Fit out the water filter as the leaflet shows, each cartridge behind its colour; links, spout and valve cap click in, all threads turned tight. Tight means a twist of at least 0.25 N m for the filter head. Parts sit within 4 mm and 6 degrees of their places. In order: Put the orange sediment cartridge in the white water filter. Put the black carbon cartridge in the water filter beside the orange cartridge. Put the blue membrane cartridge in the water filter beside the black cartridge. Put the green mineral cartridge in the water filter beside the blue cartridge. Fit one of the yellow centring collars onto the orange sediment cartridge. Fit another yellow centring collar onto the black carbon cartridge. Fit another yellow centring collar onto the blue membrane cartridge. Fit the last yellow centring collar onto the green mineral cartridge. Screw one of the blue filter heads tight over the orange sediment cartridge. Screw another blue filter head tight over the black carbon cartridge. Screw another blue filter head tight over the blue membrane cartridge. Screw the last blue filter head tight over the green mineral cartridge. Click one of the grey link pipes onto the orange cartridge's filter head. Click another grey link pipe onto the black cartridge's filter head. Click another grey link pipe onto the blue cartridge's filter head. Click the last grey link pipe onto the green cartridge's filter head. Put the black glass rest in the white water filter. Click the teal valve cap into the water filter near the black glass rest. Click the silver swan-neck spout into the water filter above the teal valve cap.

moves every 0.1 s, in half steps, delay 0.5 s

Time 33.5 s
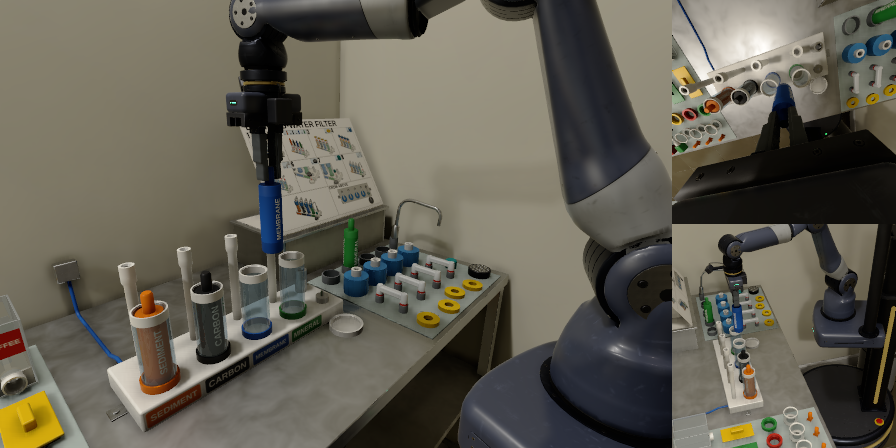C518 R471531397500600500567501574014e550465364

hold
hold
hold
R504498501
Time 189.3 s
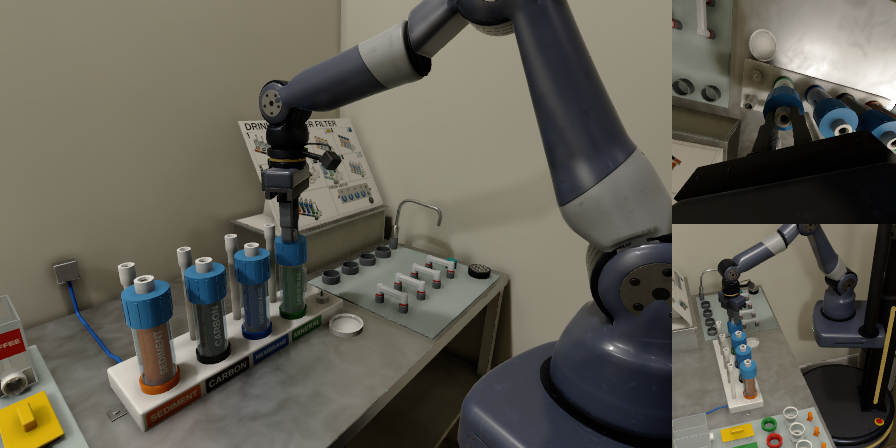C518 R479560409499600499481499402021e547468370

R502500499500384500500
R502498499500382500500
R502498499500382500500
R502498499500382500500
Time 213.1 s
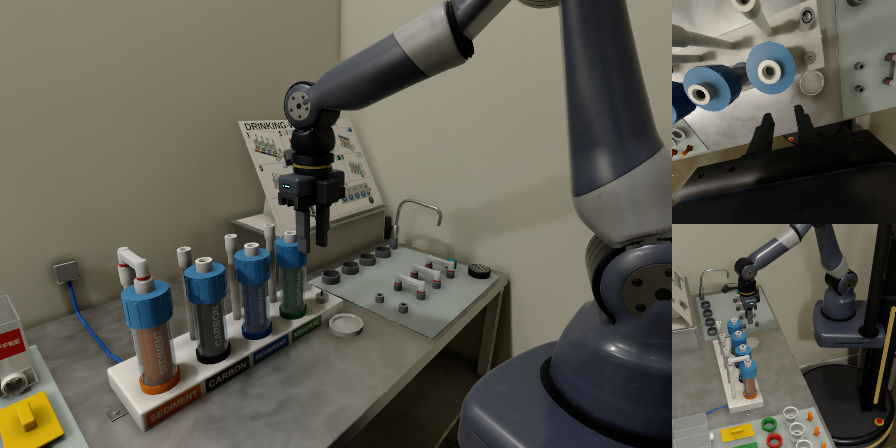C518 R493562400499600499567501574031e558462364

R587544579
R584546578
R576546572
R564542561
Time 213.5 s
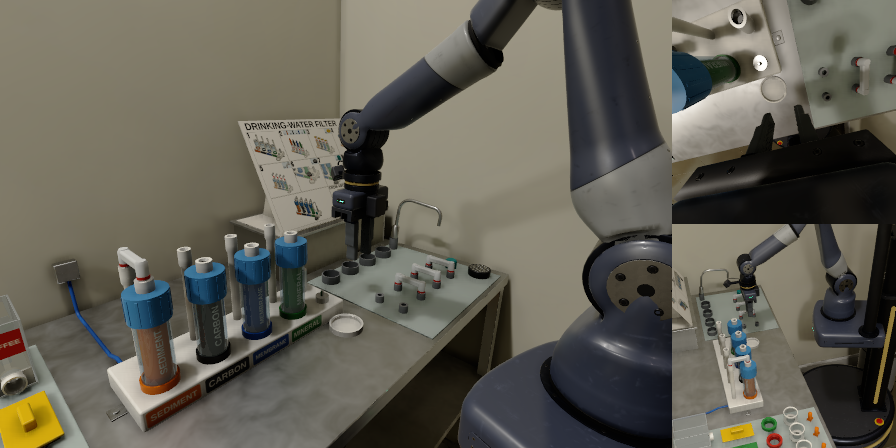C518 R517573418498600499567501574031e564462373

R543538543
R524528524
R509514510
hold
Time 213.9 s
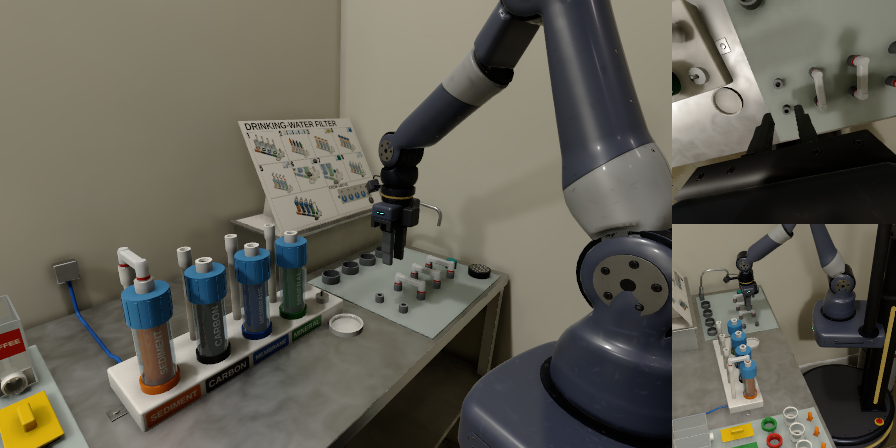C518 R533582433498600499567501574031e567465382

hold
hold
hold
hold
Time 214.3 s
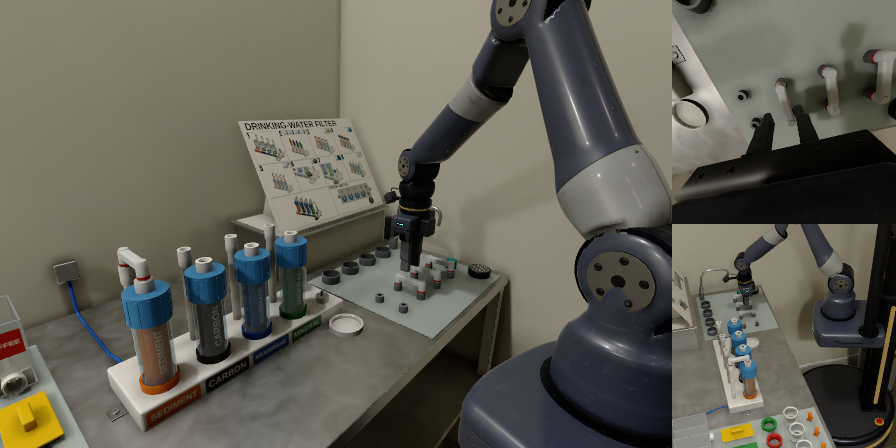C518 R543590443499600500567501574031e568469392

hold
R499500498
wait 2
R502502499
R502512499
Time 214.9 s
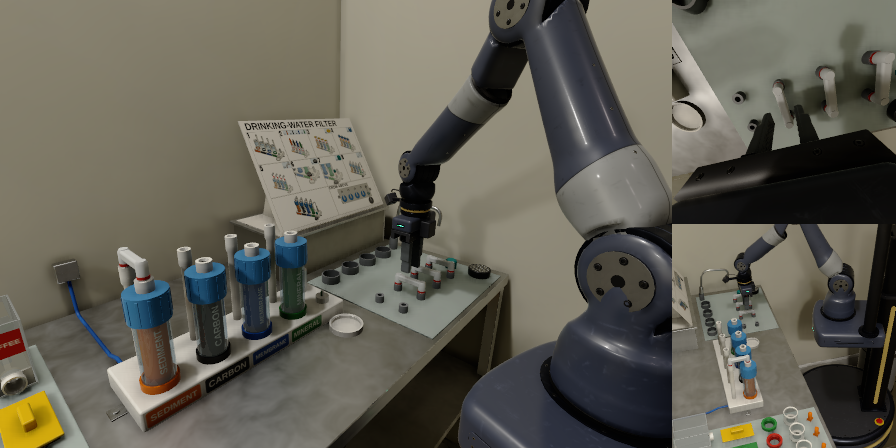C518 R543591444499600500567501574031e568470392

R502522499
R501532497
R499534498
R500530500
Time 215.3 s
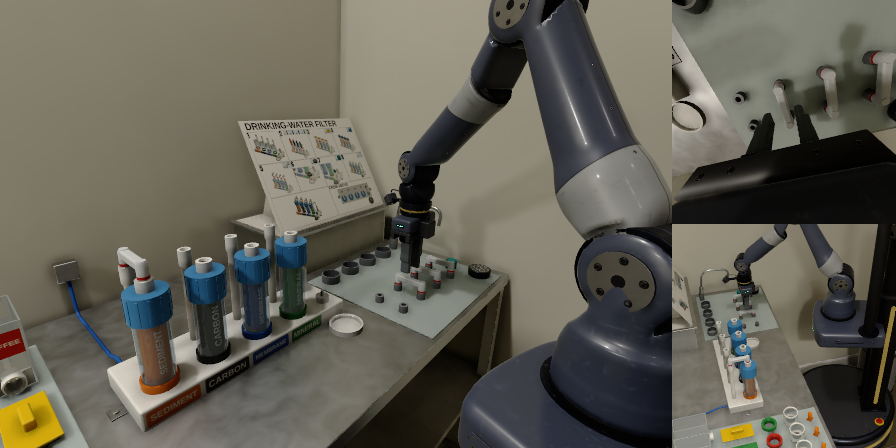C518 R543591443499600500567501574031e568470392

R502520499
R502510499
hold
hold
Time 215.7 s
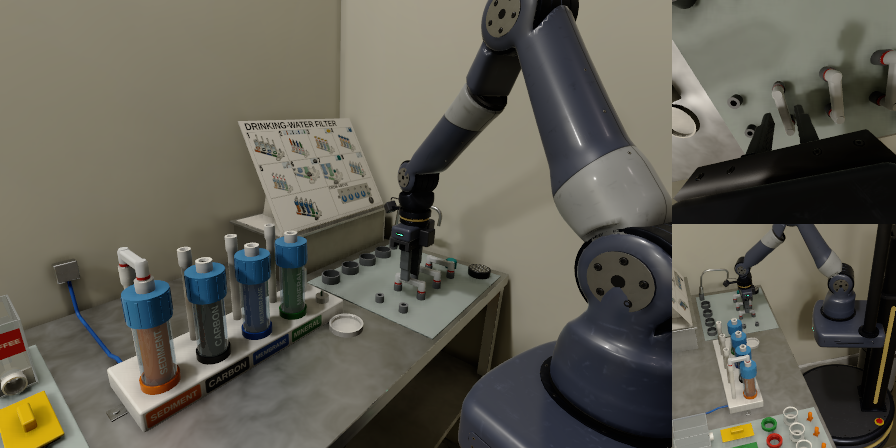C518 R543597443499600500567501574031e567472395

R502498499500500500468
hold
hold
hold
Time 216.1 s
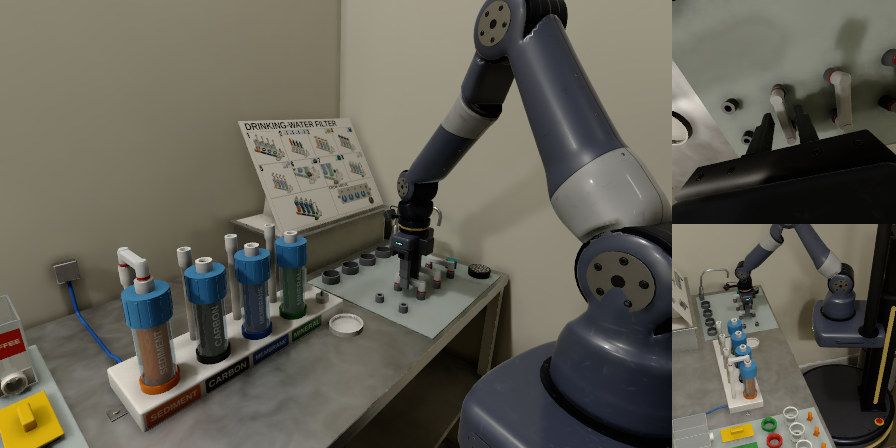C518 R543601443499600500567501574031e566474398

hold
hold
hold
hold
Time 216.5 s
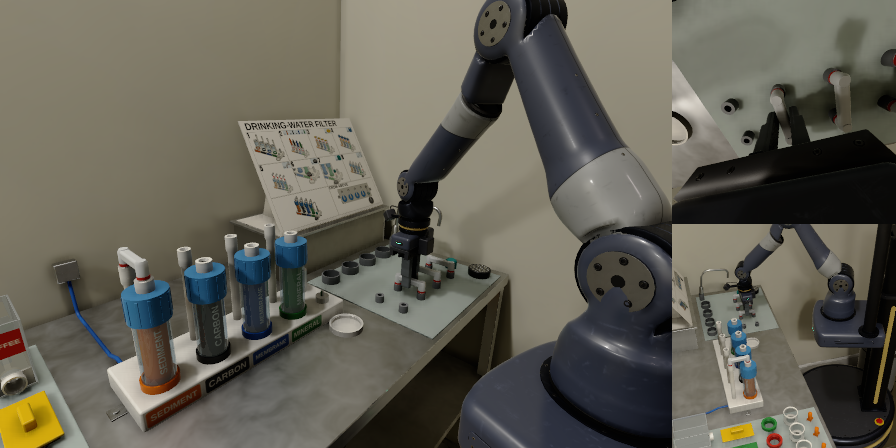C518 R543601443499600500567501574014e566474398

R499482498
R498462494
R491444473
R481434449
R466430423
R457432405
R448438399
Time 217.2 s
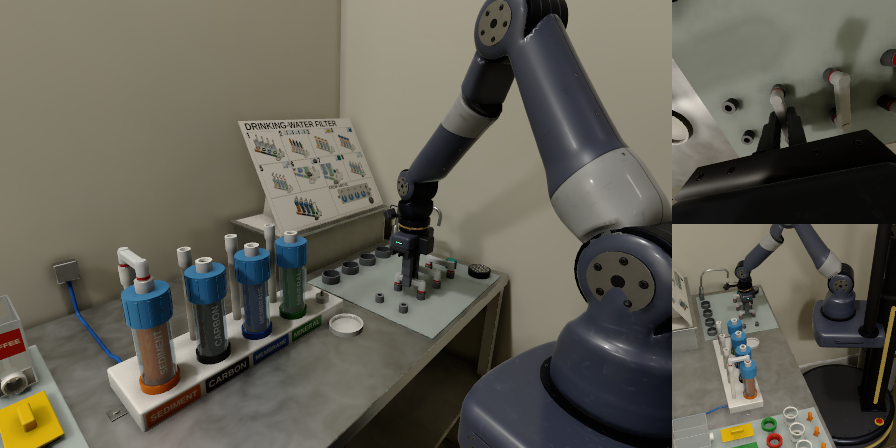C518 R543599443499600500567501574012e566474397

R441442397
R433444404
R425442411
R415444420
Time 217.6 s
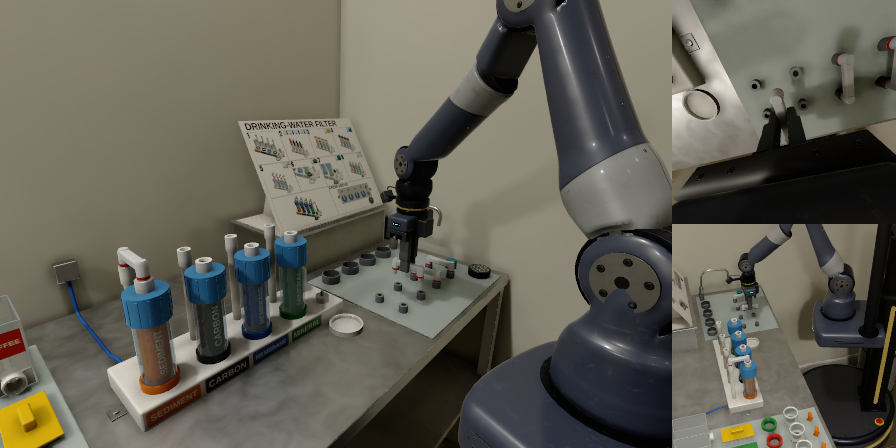C518 R537584430499600501567500574012e569463378

R407444427
R398444438
R393446449
R387448457
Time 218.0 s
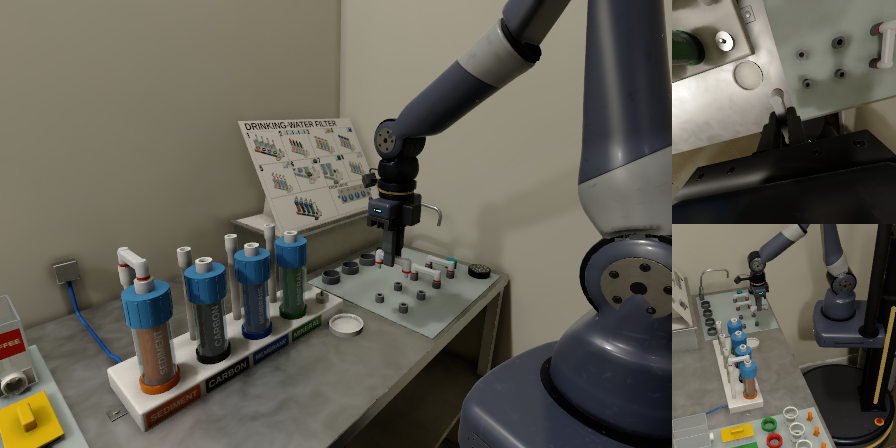C518 R526573411499600501567500574012e570458365

R385450464
R381452471
R379456476
R379462483
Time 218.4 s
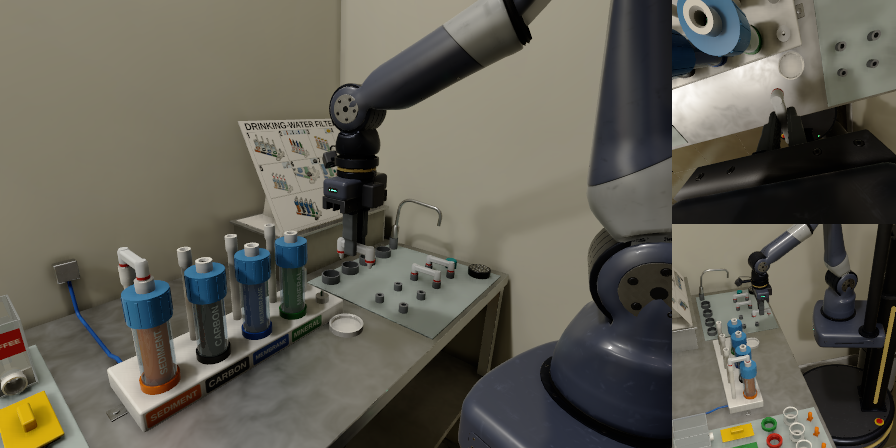C518 R506560395500600500567500574012e568458358

R381472484
R389494488
R405516491
R439530494
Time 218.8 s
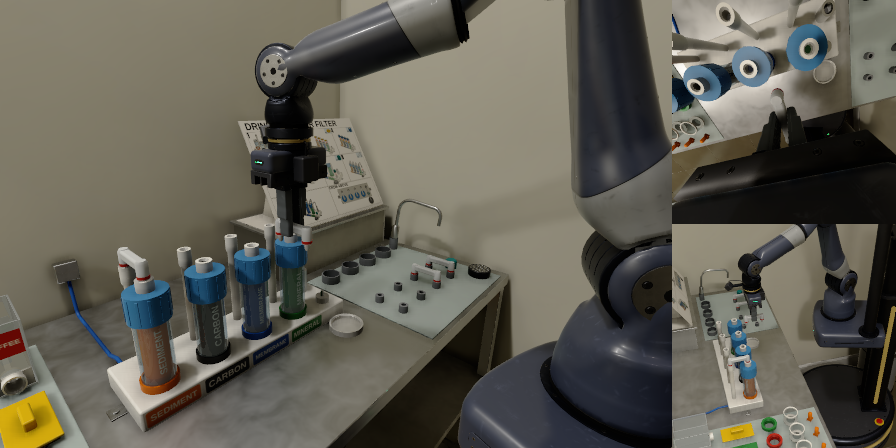C518 R480549387500600500567500574012e555462359

R474534498
R494520500
hold
hold
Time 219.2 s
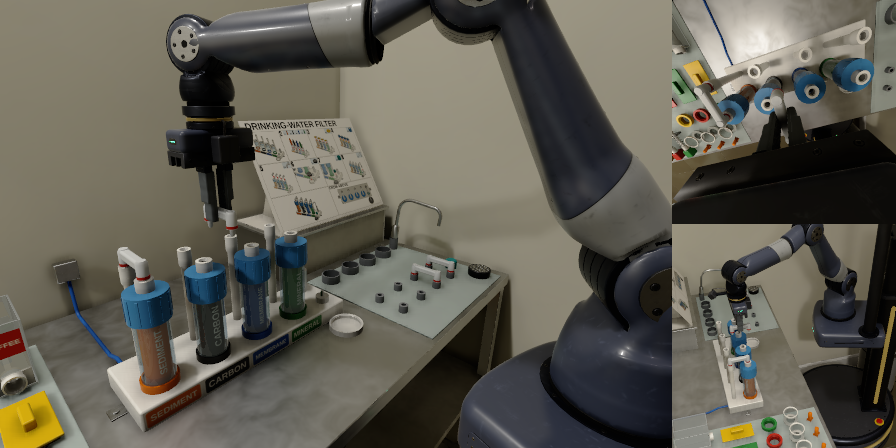C518 R453544383500600499567501574012e535474361

hold
hold
R504498501
hold
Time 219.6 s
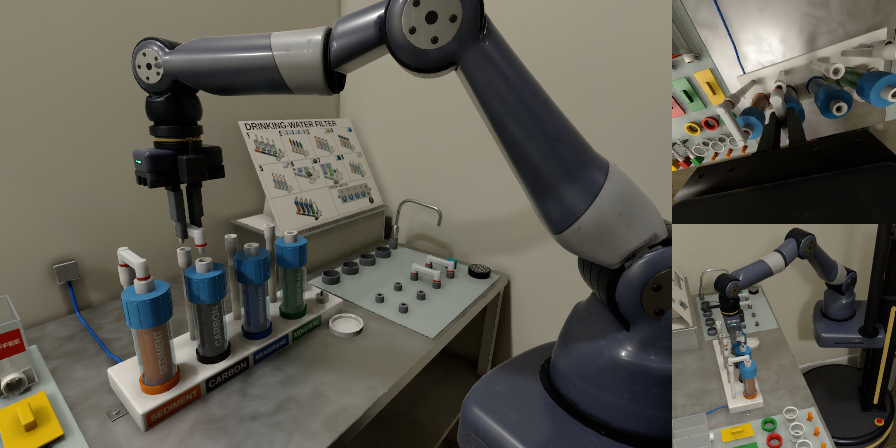C518 R445550382500600499567501574012e527481362

R504498501
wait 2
R503508501
R503518501
R502524499
R502524499
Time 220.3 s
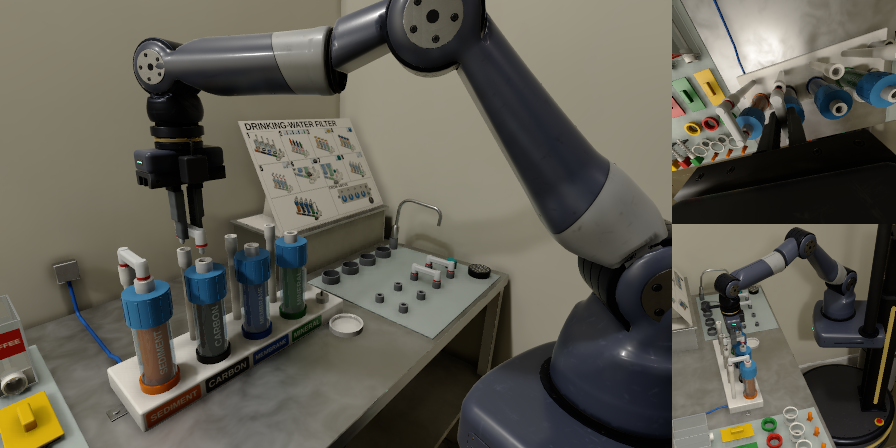C518 R445550382499600499567501574012e527481362

R504524499
R502524499
R502534499
R502542499
R502544499
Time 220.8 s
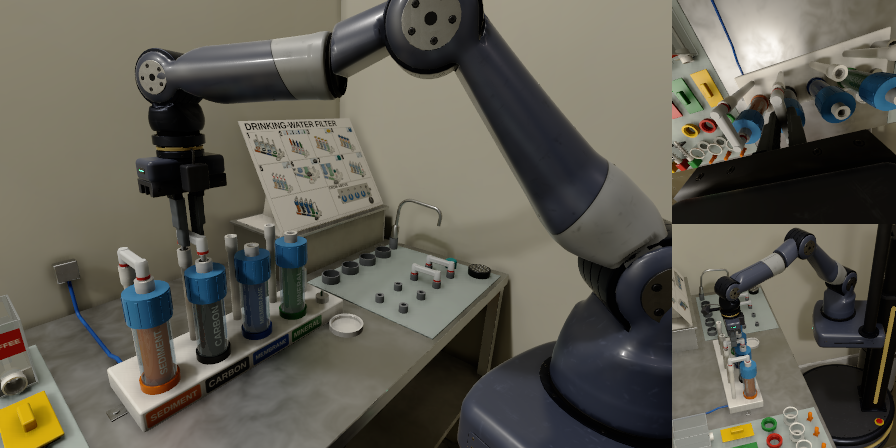C518 R445553382499600499567501574012e526482362

hold
hold
R502528499
R502512499
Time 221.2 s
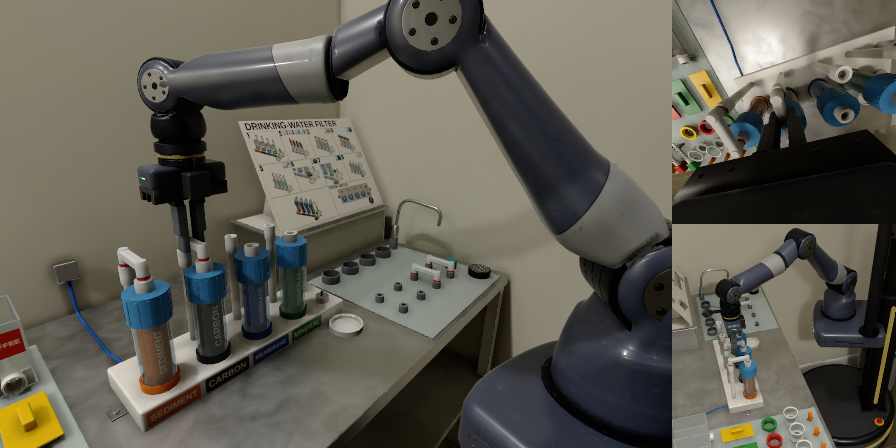C518 R445555382499600499567501574012e526482363

R502502499
R504496499
R504494499
hold
hold
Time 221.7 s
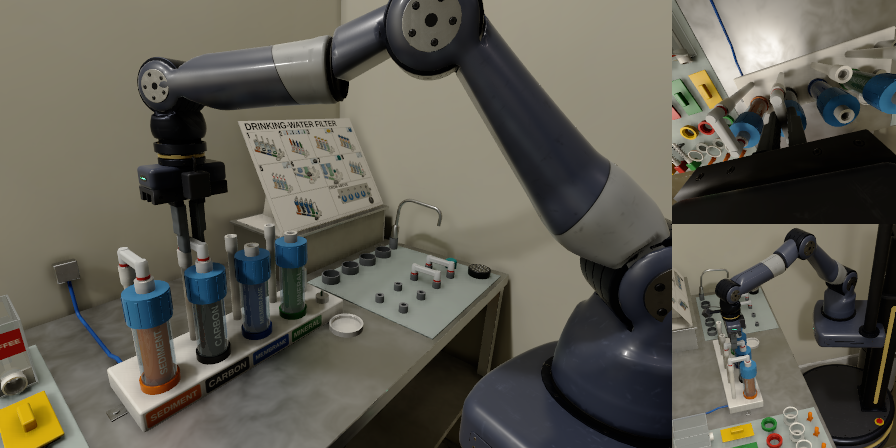C518 R445555382499600499567501574012e526482363

R504498499
hold
hold
hold
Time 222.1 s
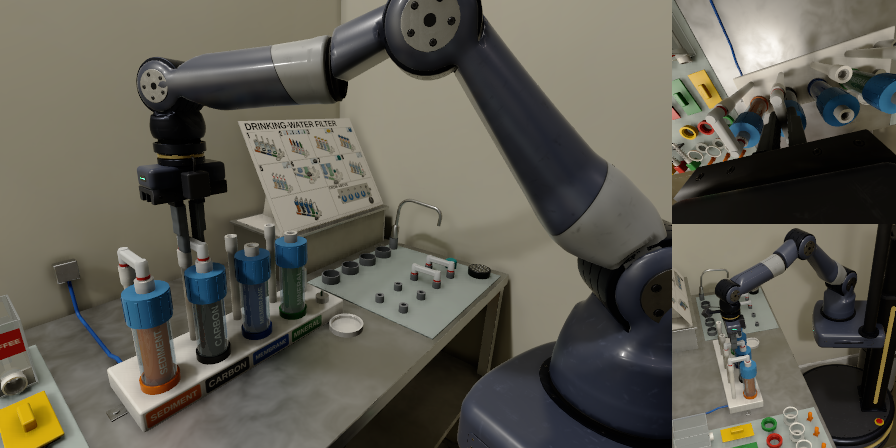C518 R445555382499600499567501574012e526482362

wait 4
R502498499500500500516
hold
hold
hold
R502494499
R504476499
R509456501
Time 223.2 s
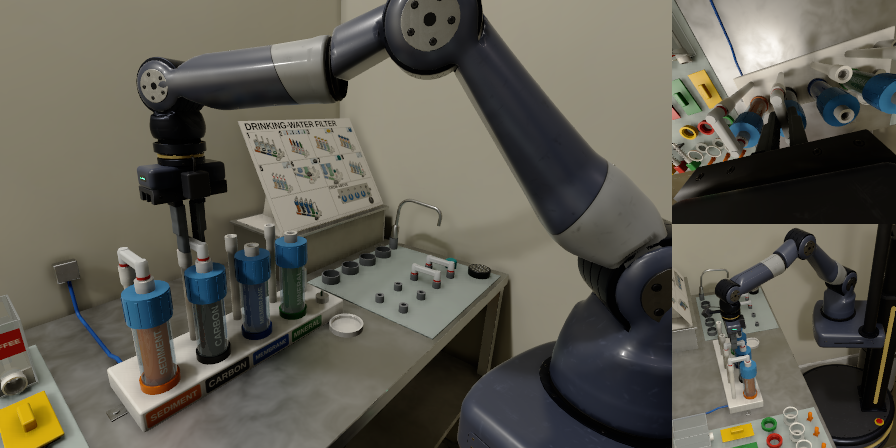C518 R445555382499600499567501574019e526482362

R529440512
R552442525500500500503
R582468539
R603502546
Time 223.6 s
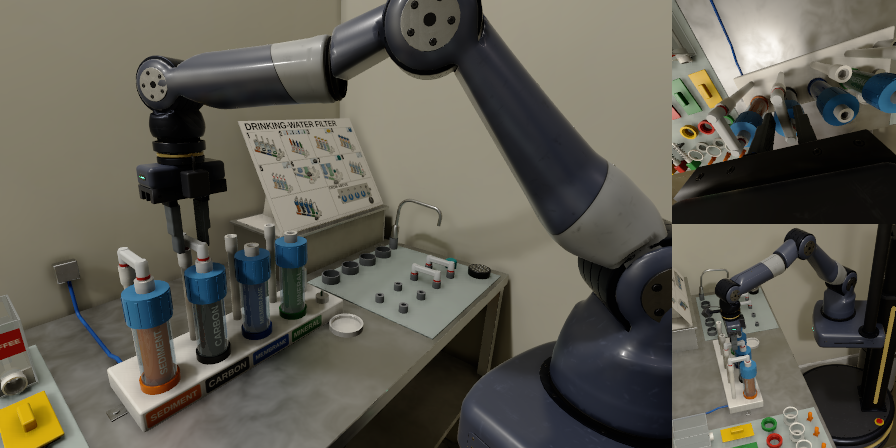C518 R445554382499600499567501574028e526482362

R611524550
R607534551
R603540553
R604542555
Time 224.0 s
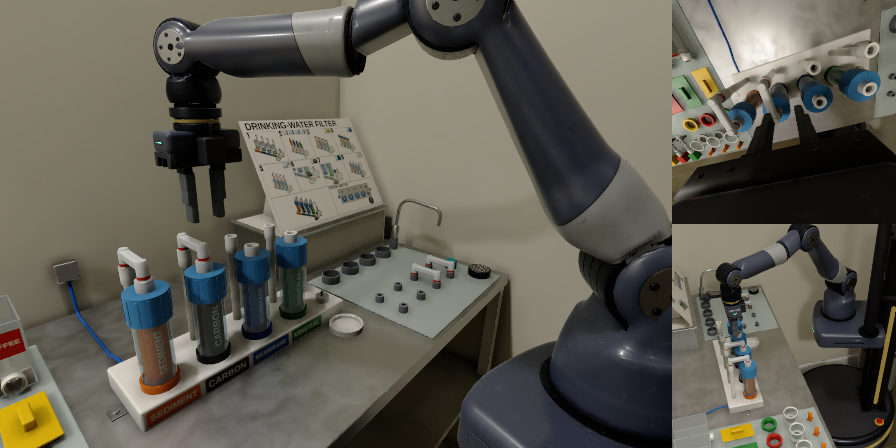C518 R453543386499600499567501574031e532476362

R605540557
R603540559
R602542562
R598542563
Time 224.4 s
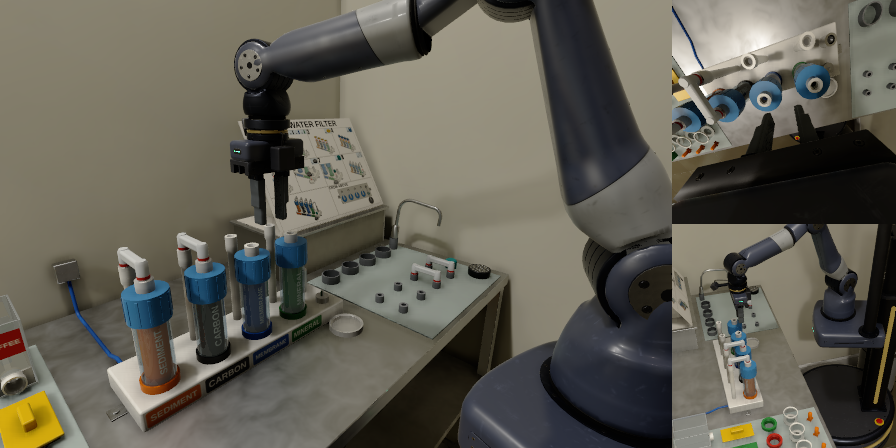C518 R479550399499600499567501574031e552464364

R597542565
R596542568
R592544571
R591544573
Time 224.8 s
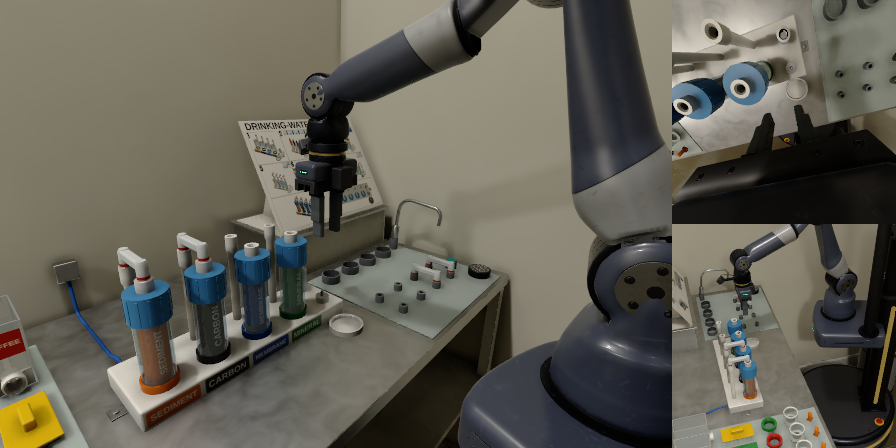C518 R499558410498600499567502574031e560462366

R589544574
R585542575
R584544578
R582546577
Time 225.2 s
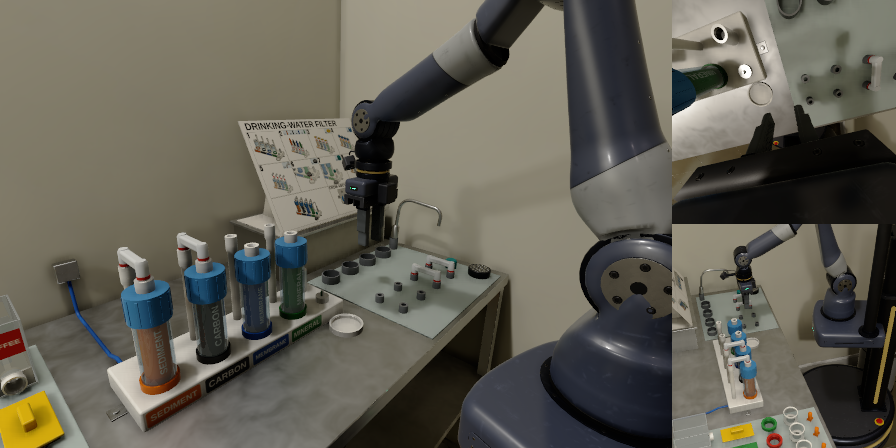C518 R520568425498600499567501574031e566461372

R575546570
R563544559
R540536540
R522526522
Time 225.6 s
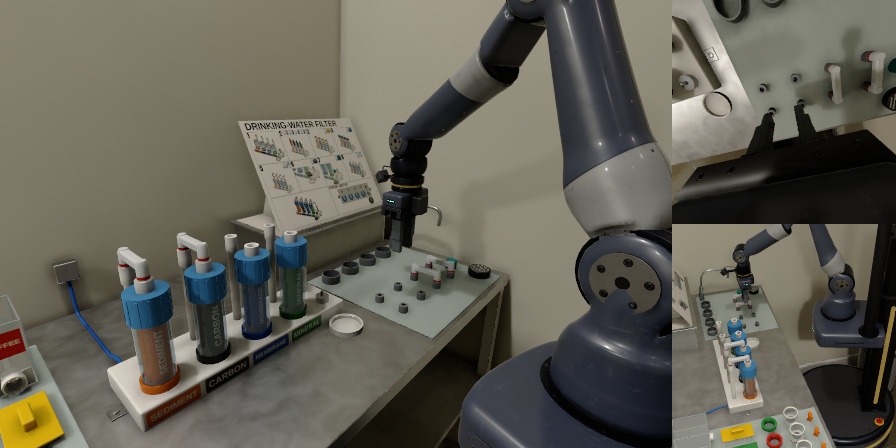C518 R539578441498600500567501574031e569464382

R509514510
hold
hold
hold
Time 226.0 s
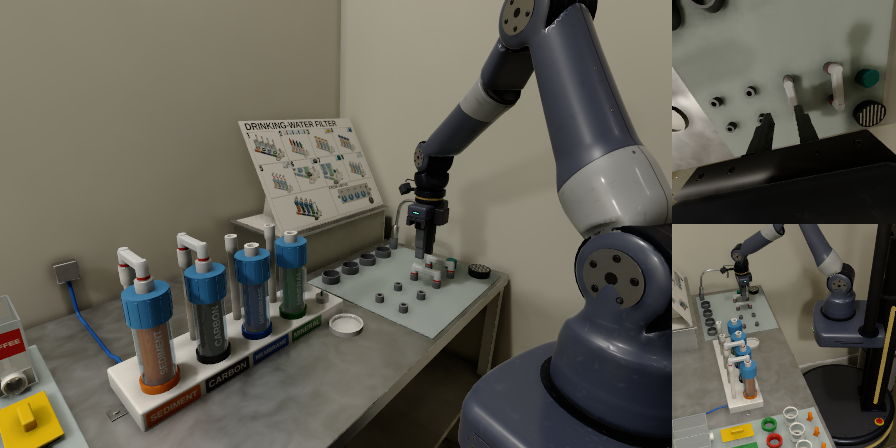C518 R554588455499600500567501574031e573471396

hold
hold
R499500498
hold
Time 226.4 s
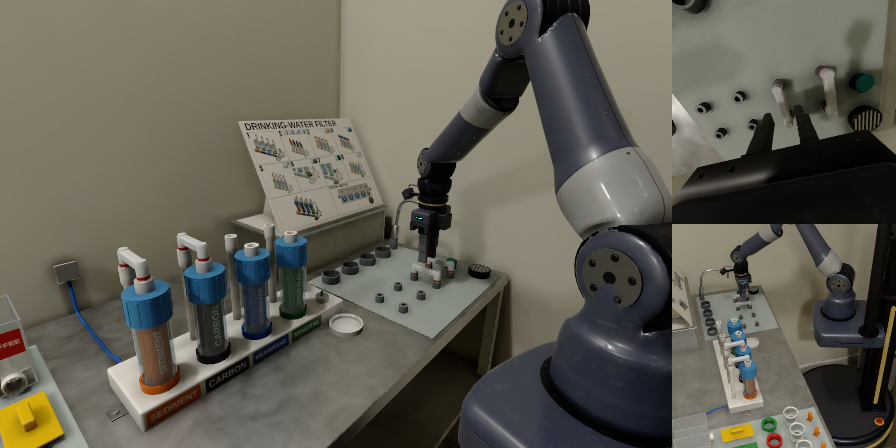C518 R556591458499600500567501574031e574473399

hold
R499500498
R499510498
R502524499
R502532499
R502534499
R501530497
R501520497
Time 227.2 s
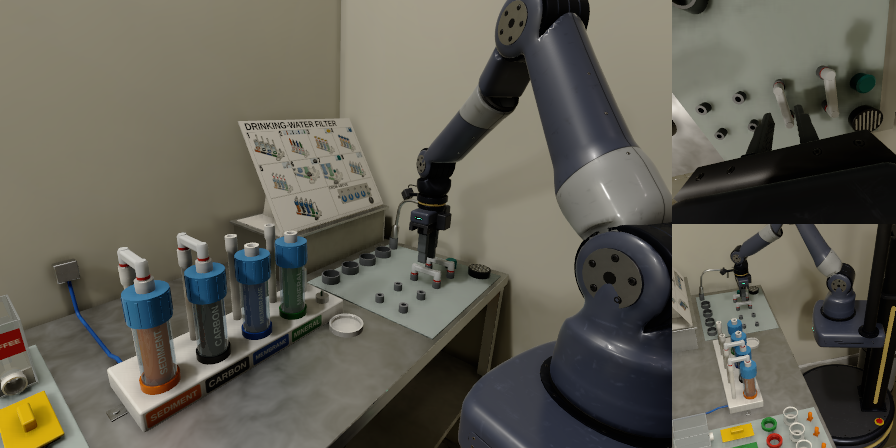C518 R556591457499600500567501574031e574474400

R501510497
hold
R500498500
R500498500500500500468
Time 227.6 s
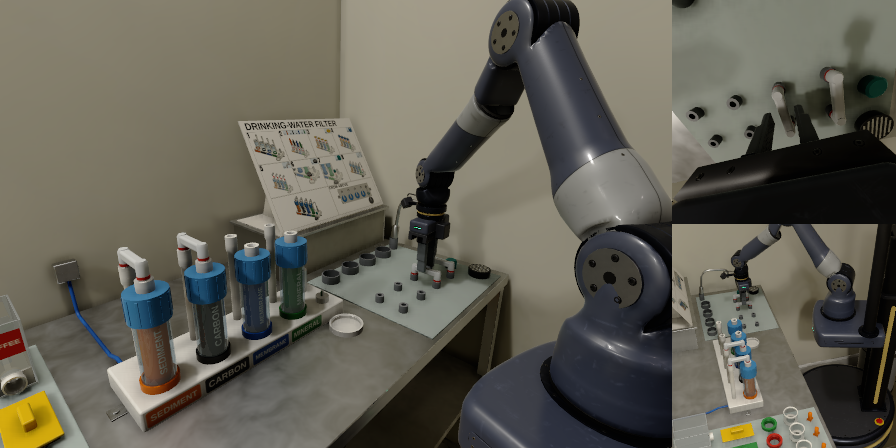C518 R556598457499600500567501574031e573476403

hold
hold
R502498499
hold
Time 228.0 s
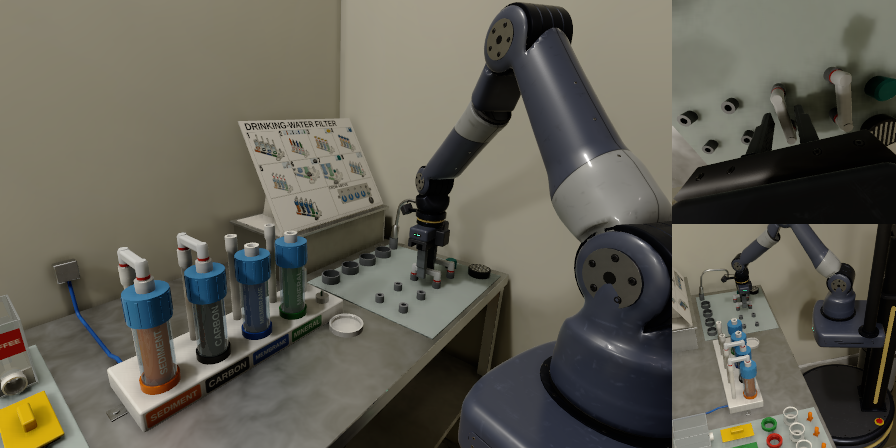C518 R556601457499600500567501574031e572478404

hold
hold
hold
R500482500
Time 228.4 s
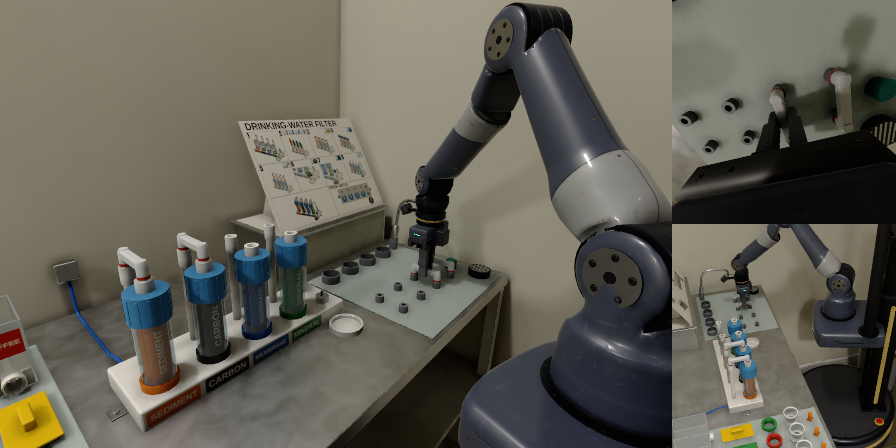C518 R556601457499600500567501574013e572478405

R499464498
R491444492
R478430484
R455422471
R433422456
